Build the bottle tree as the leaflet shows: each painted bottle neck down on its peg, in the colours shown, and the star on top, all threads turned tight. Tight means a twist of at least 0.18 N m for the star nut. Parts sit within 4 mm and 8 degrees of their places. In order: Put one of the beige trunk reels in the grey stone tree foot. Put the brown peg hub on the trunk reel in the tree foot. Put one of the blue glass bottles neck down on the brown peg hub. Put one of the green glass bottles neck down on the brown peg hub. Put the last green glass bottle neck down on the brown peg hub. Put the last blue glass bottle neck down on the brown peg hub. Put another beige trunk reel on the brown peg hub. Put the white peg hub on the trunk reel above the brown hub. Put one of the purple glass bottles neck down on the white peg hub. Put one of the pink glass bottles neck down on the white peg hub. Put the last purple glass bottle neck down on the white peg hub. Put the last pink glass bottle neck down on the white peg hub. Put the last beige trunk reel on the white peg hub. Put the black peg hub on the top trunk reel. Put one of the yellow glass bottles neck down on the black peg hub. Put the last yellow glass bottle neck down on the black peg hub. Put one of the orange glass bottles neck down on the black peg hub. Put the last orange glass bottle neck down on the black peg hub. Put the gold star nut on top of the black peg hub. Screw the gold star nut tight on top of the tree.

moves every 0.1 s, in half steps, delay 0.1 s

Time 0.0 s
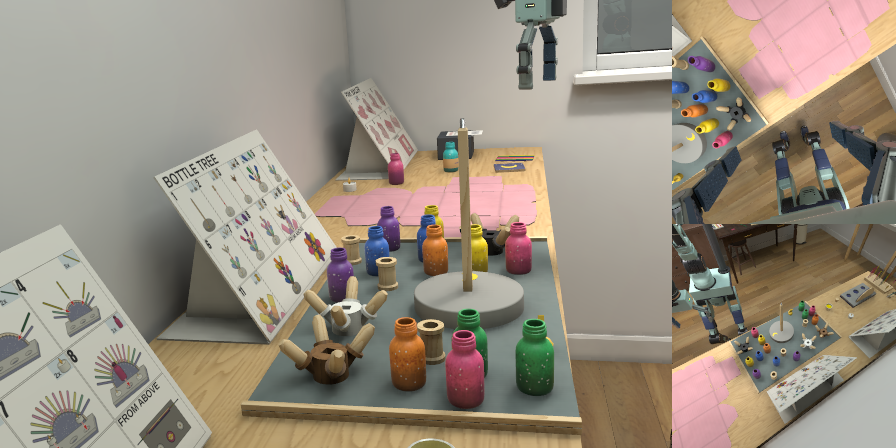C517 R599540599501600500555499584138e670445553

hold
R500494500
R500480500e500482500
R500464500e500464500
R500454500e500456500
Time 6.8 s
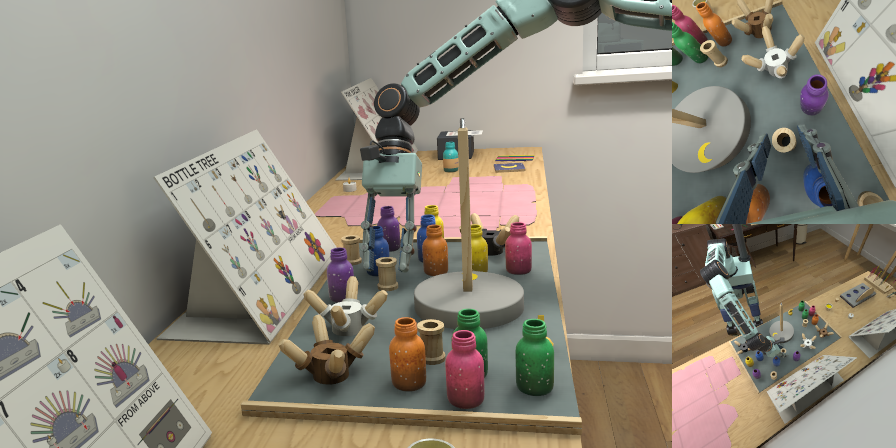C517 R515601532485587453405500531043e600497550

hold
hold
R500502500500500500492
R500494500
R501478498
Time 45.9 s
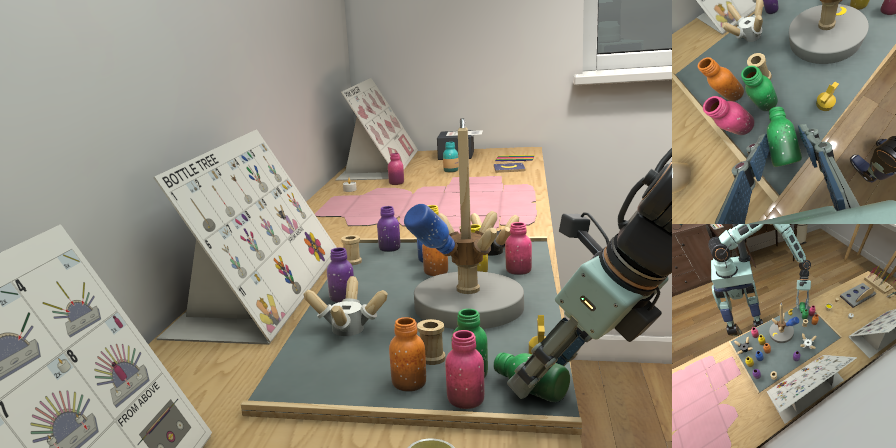C517 R553606438462582543575499566048e638486426

R499500502
R499486502
R501466503501496498500
R507434511504488489500
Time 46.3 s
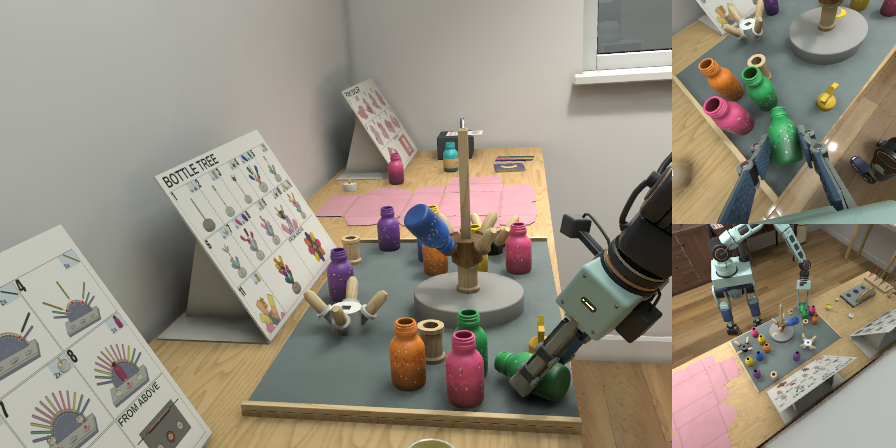C517 R553605438462581544575499566043e639486425

R509408524509478477500
R507396544513464466500
R497394561515454458500
R480402574516446454500
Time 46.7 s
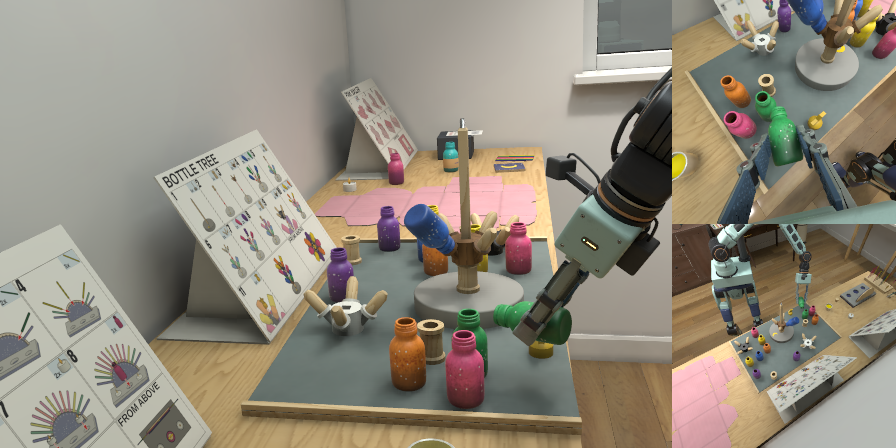C517 R554587443467584542561485578043e638469436

R463418583515444455500
R450428589514440457500
R443432592514438457500
R444438590513438459500
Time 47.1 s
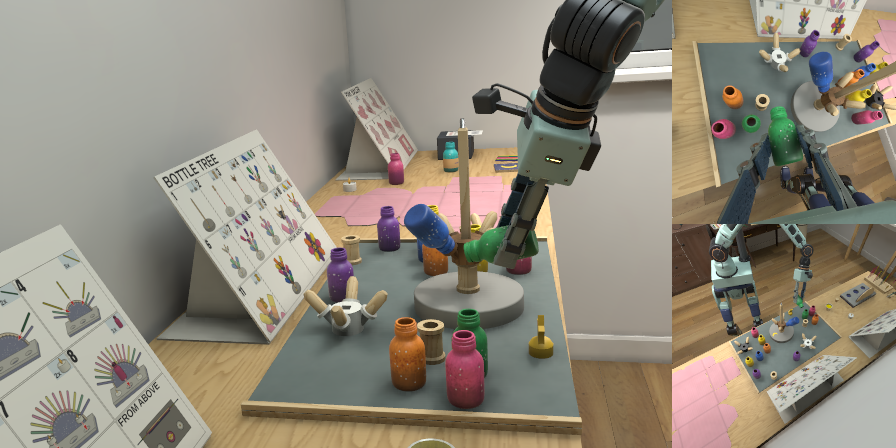C517 R548569460479589540515462591043e629455457

R446440591510438459500
R448442592508436458500
R451448594505432456500
R455460596504430454500
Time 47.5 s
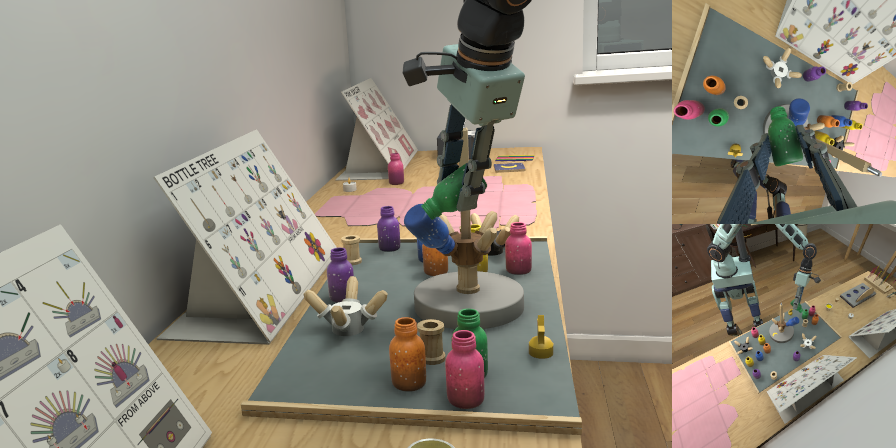C517 R536555480489591539460460582043e620453474

R460474599502430453500
R468494602502428450500
R476508604498424448500
R484522602497426447500
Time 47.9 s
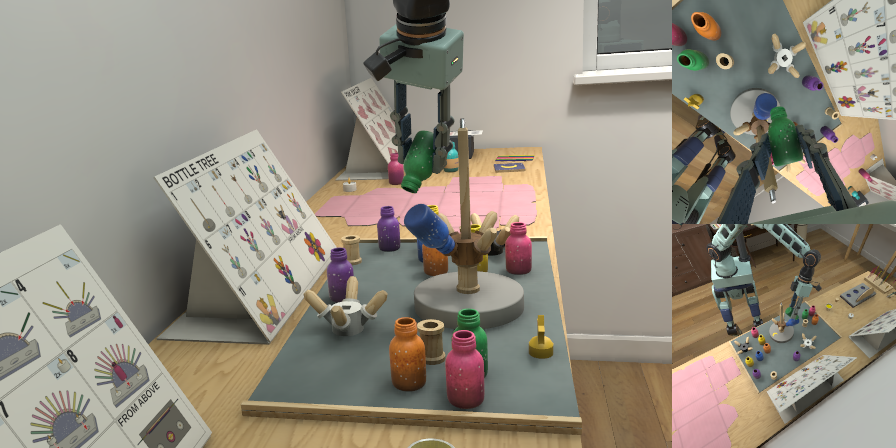C517 R528549502503592538413483547043e608459488

R492534600494428448500
R505548582492436451500
R514552555491448460500
R518546520495468476500
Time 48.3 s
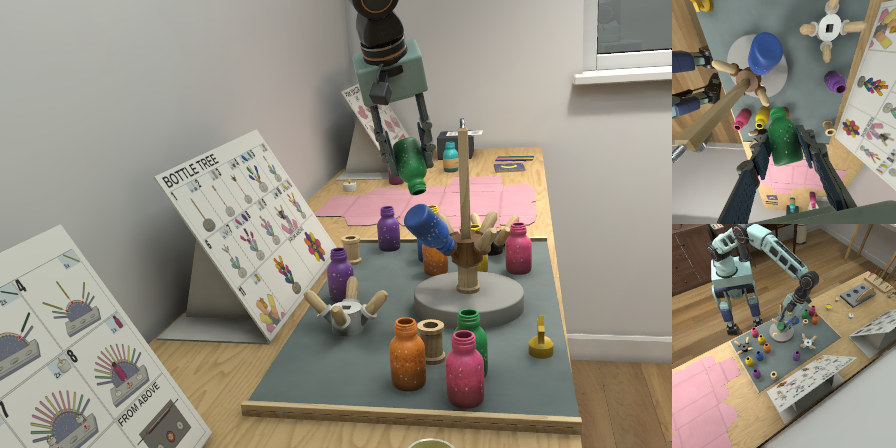C517 R526557523520590538403522497043e597471500

R515534495498486492500
R509518489499496497500
hold
hold
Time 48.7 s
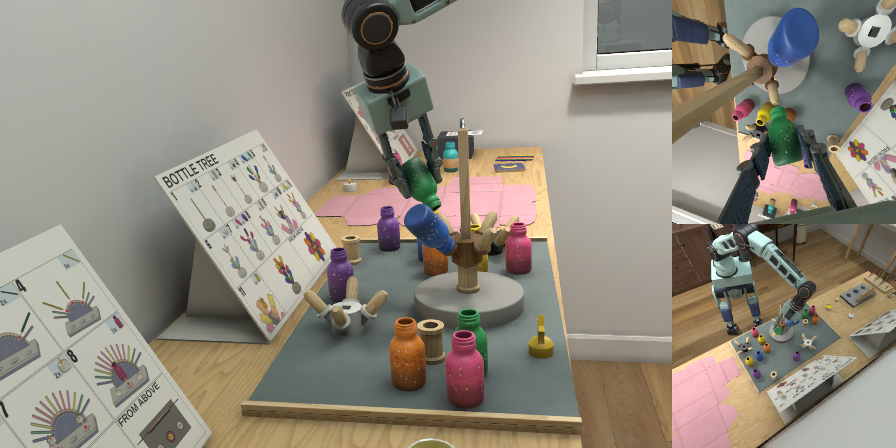C517 R529564524524589540407533482043e595474501

hold
hold
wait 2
R505506496498500499500
R510514492
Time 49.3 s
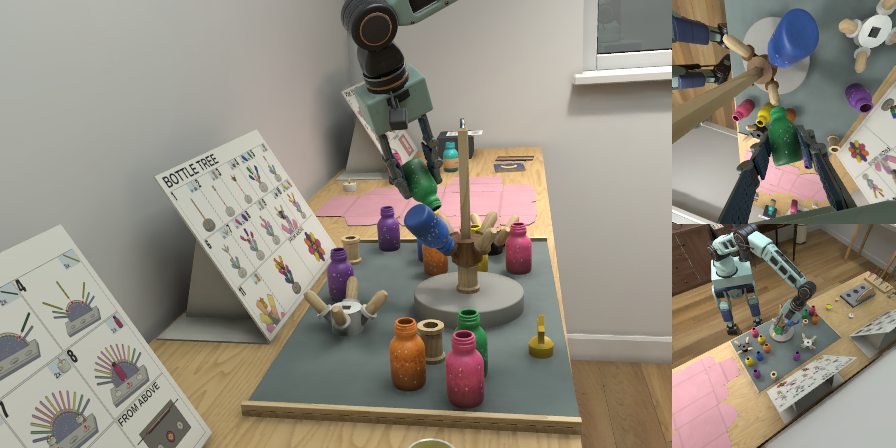C517 R529564524524589539407533482043e595475502

R510520487497500501500
R512520484
R513524482
R512526479
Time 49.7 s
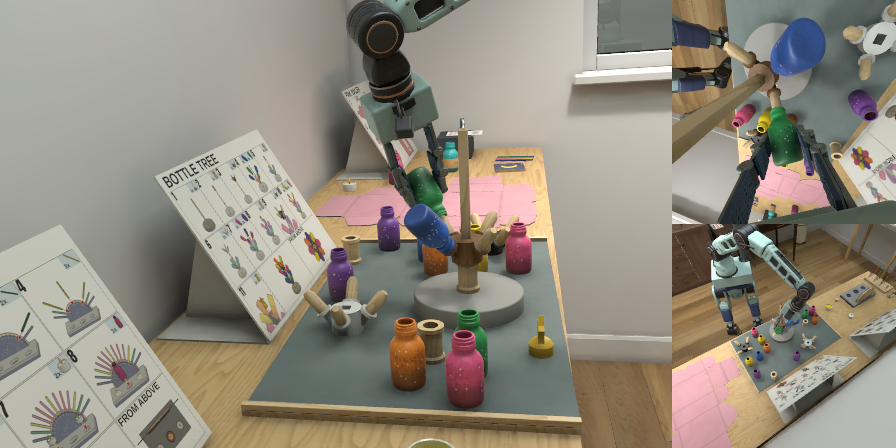C517 R531568522524589538407533481043e596474501

R511524481
R510518487
R506510494
hold
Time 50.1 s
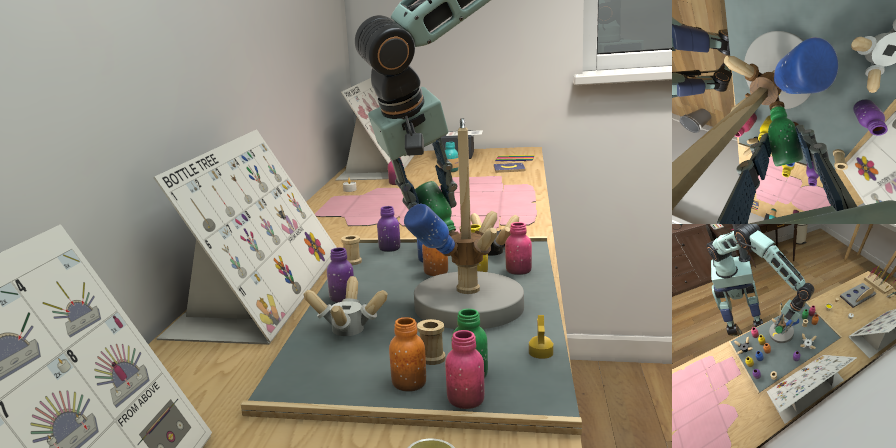C517 R534573518524589538407533481043e596474500

hold
R501498498500500500517
R499496497
hold
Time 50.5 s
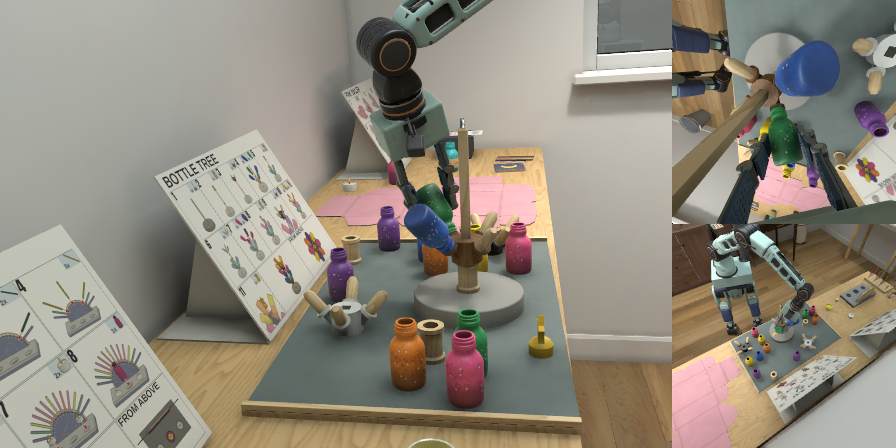C517 R534574518524589538407533481048e596473500

hold
hold
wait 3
R496488495
R488474486499502502500
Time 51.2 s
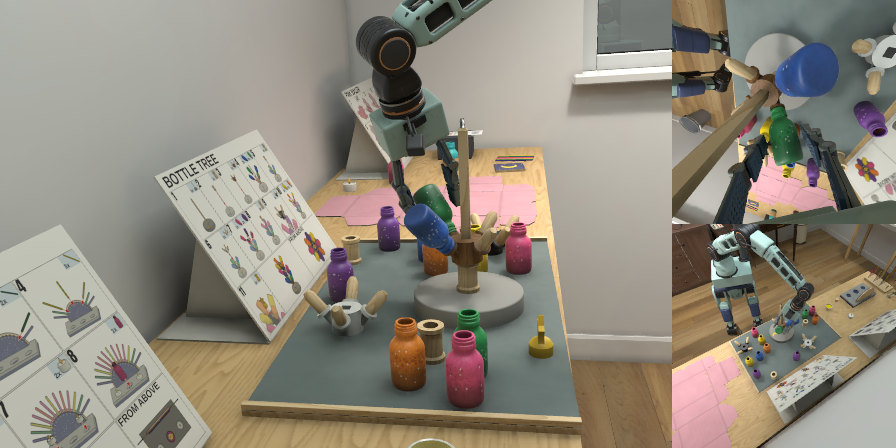C517 R534573518524589538407533481060e596473499

R469458470496506514500
R453450454490514529500
R456454437481526544500
R475470425472536551500
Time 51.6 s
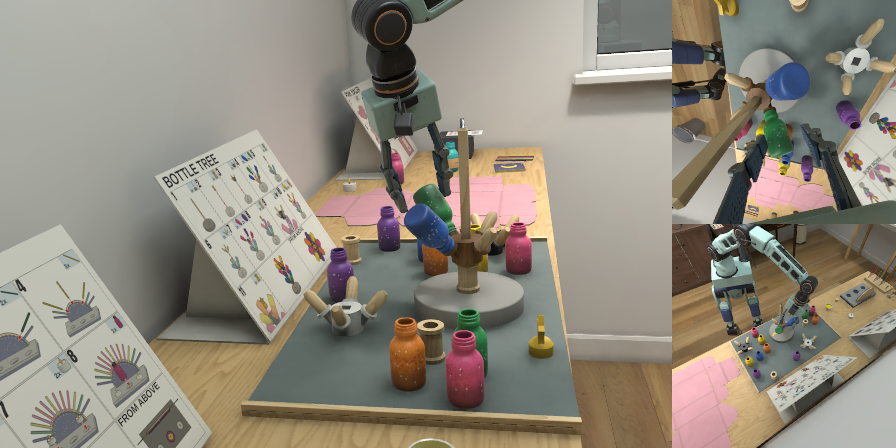C517 R527565511516593533403522486060e598470498

R503480416467542552500
R527490411463544550500
R540502412458544547500
R542514413452546546500
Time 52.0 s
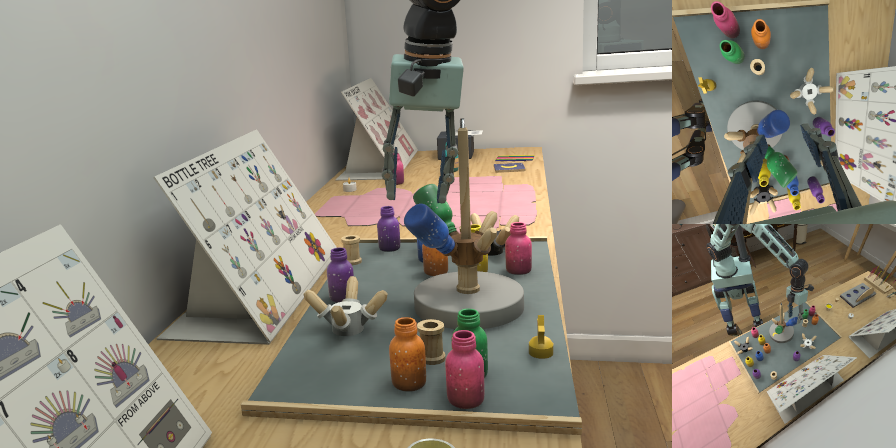C517 R527561494485598511402483515060e614452499

R541524422449546539500
R543532428447544534500
R543540435446542529500
R543546439445538526500
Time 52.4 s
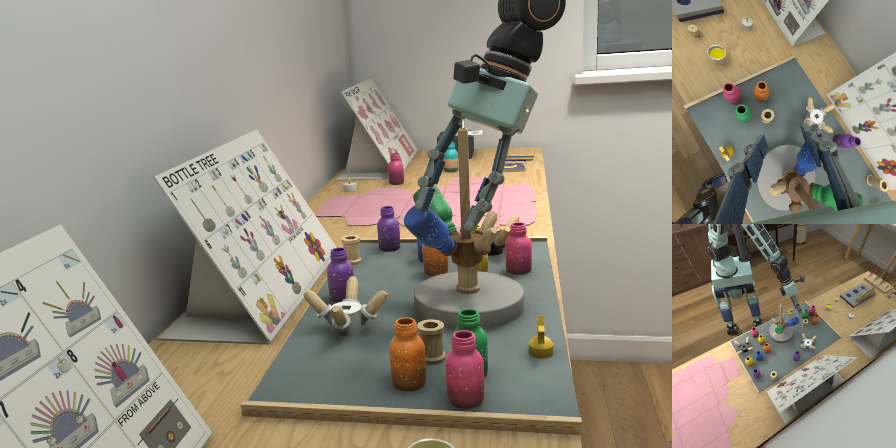C517 R536565476454588487423468555060e628442500

R540550444445534523500
R537552445445530519500e420568585
R525556445450522514500
R512564452458518512500
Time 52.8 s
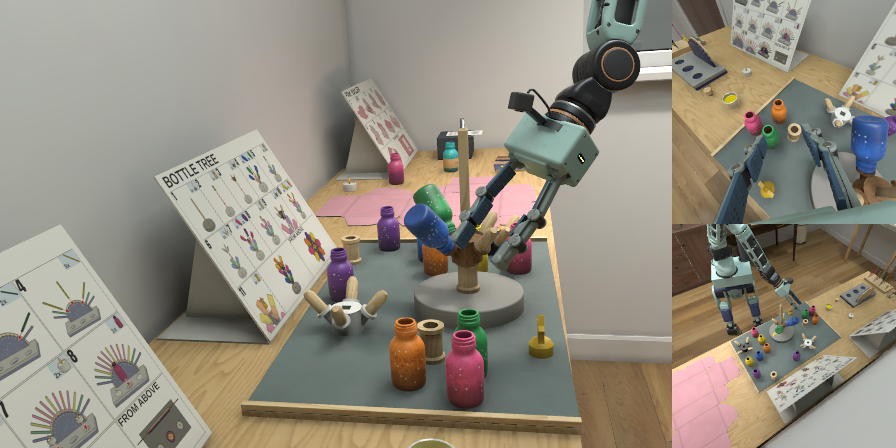C517 R545576463434569470446485583060e618449513

R499556467474510508500
R491538483
R494520494
hold
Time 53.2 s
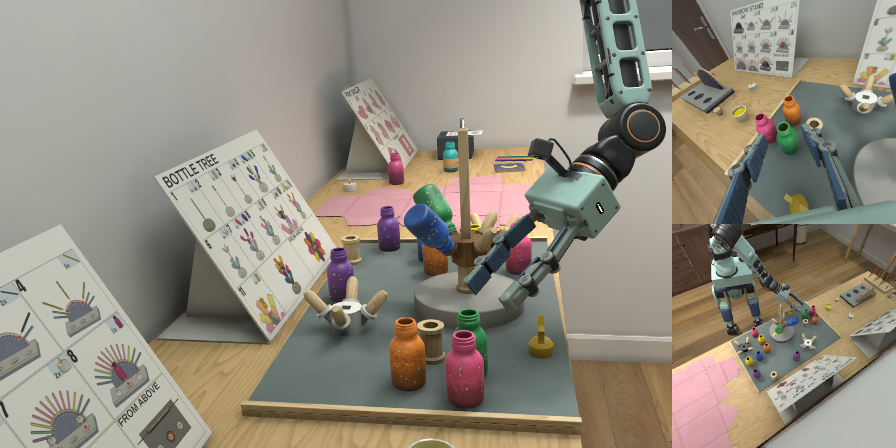C517 R545587456427558463455499589060e602467519

hold
hold
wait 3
R494510499
R489522496
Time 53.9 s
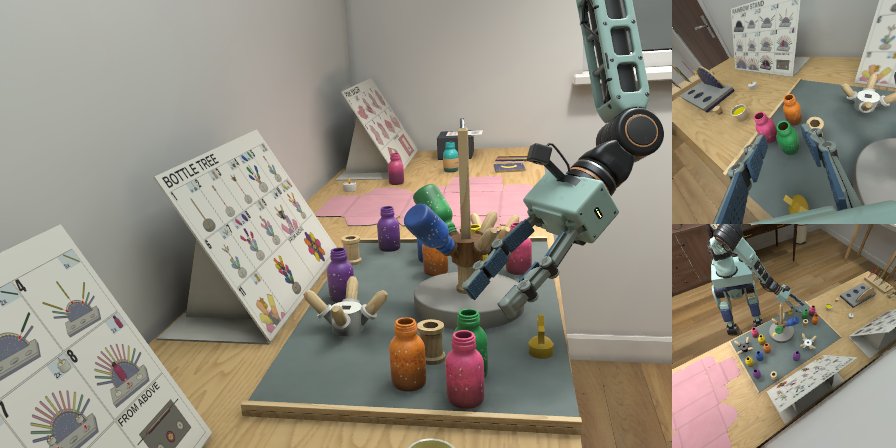C517 R545587456427558463454499589060e601468520

R480540491
R475552487
R475554487
R478546490
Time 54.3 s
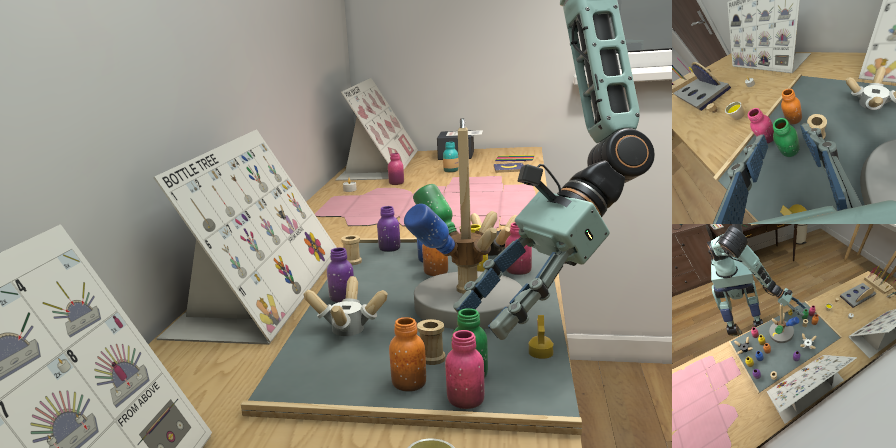C517 R541595454427558463454499589060e596476518

R485532494
R491522495500500500473
R495510497
R498504499
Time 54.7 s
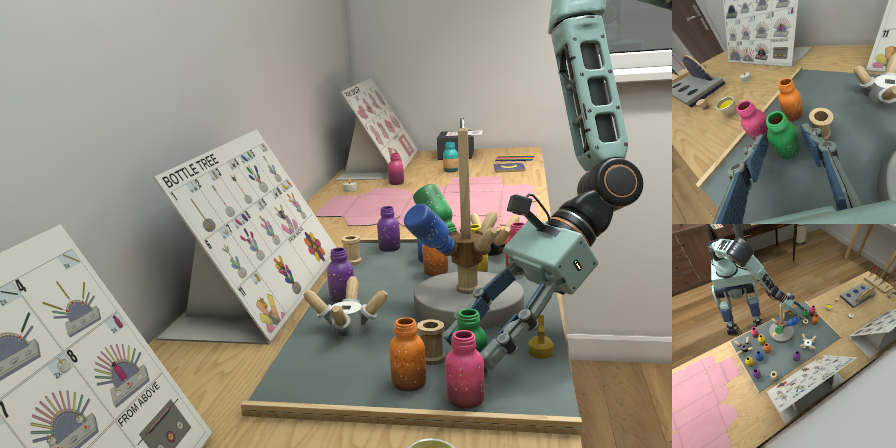C517 R538603452427558463454499589059e592484517

hold
hold
R500502500
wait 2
R500486500
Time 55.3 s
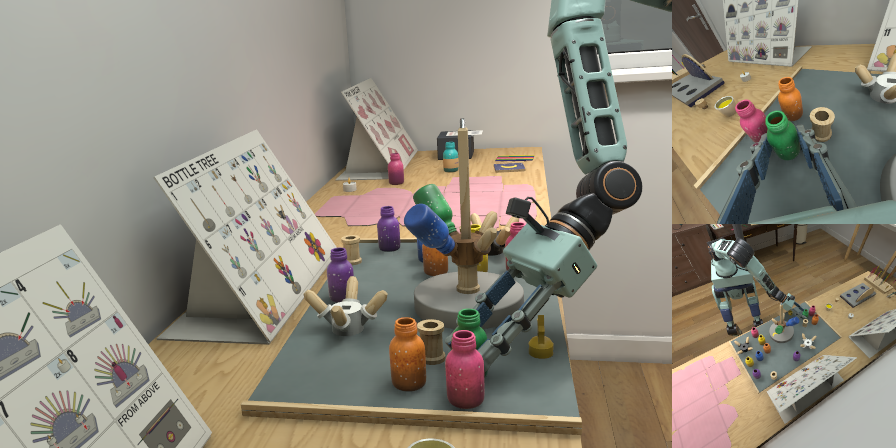C517 R537604452427558463454499589043e591485517

R502468501496502495500
R503454502481514484500
R507456504464526470500e530464552
R511472504450538452500e530480571
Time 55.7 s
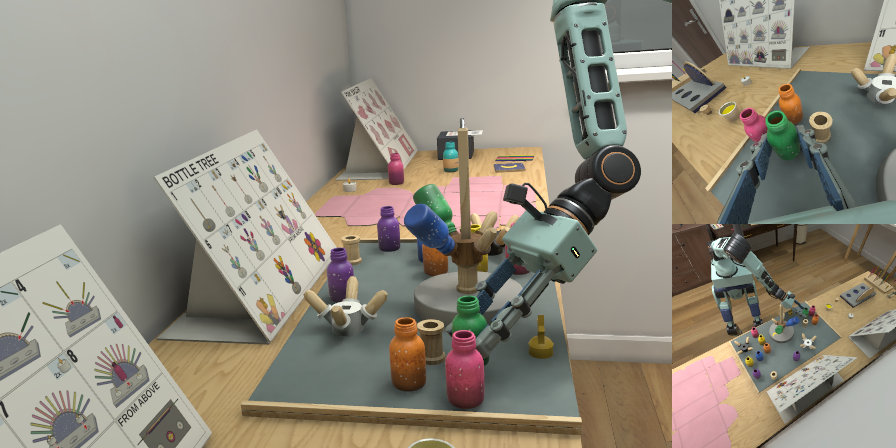C517 R538598452429559463458507591043e595479519

R514488504438550440500e526500578
R512496503435556436500e521512571
R513500501439560434500e517514559
R513504498445560432500e511510537
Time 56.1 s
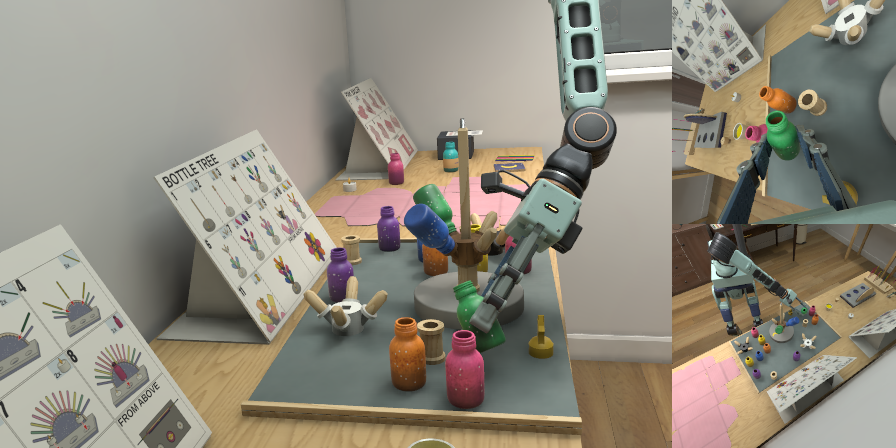C517 R541594453442570459505554584043e600477533

R511508497446564431500e508502518
R511510497451566429500e502490492
R513514498458566429500e497474461
R511516497462570427500e493458422
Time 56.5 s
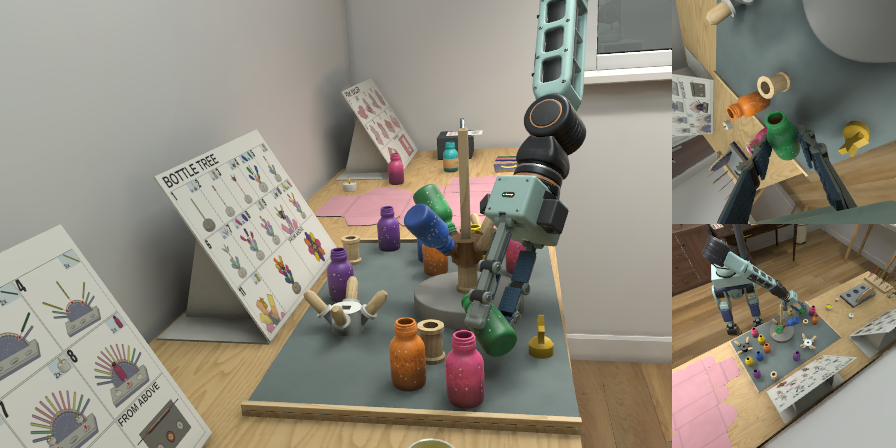C517 R543596453460578452568560541043e602477537

R509518496467568430500e490452387
R506522497473562435500
R503526495479554446500
R504534498489534463500
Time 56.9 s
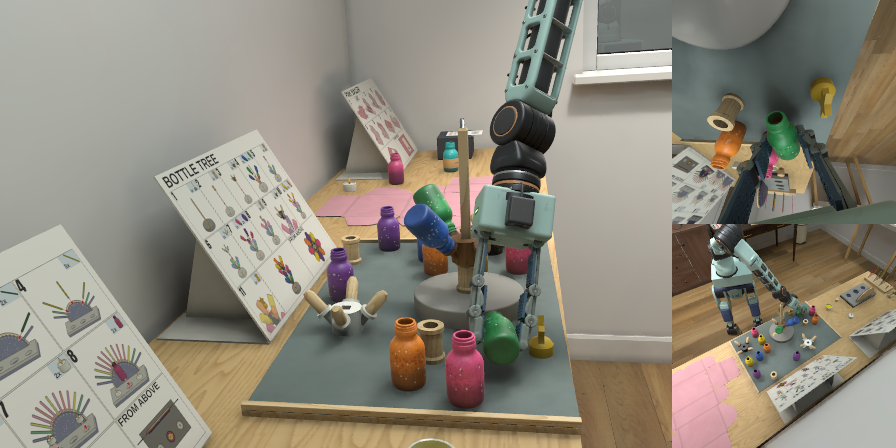C517 R545600452477582447597518486042e600470518

R503534499497514485500
R502522501
R500506500500502500500
hold
